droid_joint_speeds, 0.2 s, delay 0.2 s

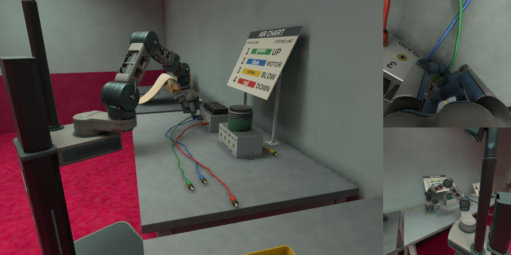R joints 59 -80 33 93 15 45 -51, 602 -41 48, 21 -12 -97, 49 87 0, 0, tips 0 -16 156, -16 0 128, 0 -1 148, 23 0 97. Torso joints 582. Base. Camera -271 -1094 420, 60 74 -31, 77 -64 -1

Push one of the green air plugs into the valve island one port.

[-0.01, 0.02, 0.02, -0.02, -0.01, 0.00, -0.01, 1.00, 0.000, 0.000, 0.000, 0.000, 0.000, 0.000, 0.000, 0.000, 0.000, 0.000, 0.000, 0.000, 0.000, 0.000, 0.000, 0.00]
